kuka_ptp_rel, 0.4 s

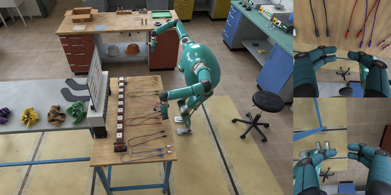R joints 85 111 -71 115 102 -74 116, 396 -445 122, 1 0 -100, 0 -100 0, 24, tips 0 -21 129, 12 20 130, -12 20 130. L joints -37 111 47 83 115 -80 99, 407 553 141, -3 -8 -100, 19 -98 7, 24, tips 0 21 129, 12 -20 130, -12 -20 130. Torso joints 416. Base. Camera 592 1505 1300, -4 -71 -70, -100 7 -1

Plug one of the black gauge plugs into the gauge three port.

R: PTP_REL {A1 0.10, A2 0.11, A3 0.11, A4 0.06, A5 0.07, A6 -0.10, A7 0.01}
R: GRIP(23.3)
L: PTP_REL {A1 24.21, A2 -3.69, A3 -22.35, A4 -1.08, A5 -5.26, A6 -1.42, A7 -0.37}
L: GRIP(23.8)
